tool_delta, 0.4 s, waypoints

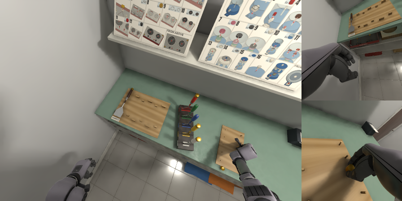R 681 961 65, 0 100 0, 97 0 24, 17, tips 15 29 124, 22 62 126, 5 62 125, -11 40 60, -27 38 55. L -339 779 -64, 3 98 -21, 7 -21 -98, 26, tips 15 -26 124, 22 -68 126, 5 -68 126, -11 -40 66, -27 -38 59. Base. Camera 993, 0 90 44, 100 0 0

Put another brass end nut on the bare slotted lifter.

R526482449500500487485t502514496i499491497m500496498r500501496l500501497 L501500500500500500501t500500500i500500500m500500500r500500500l500500499
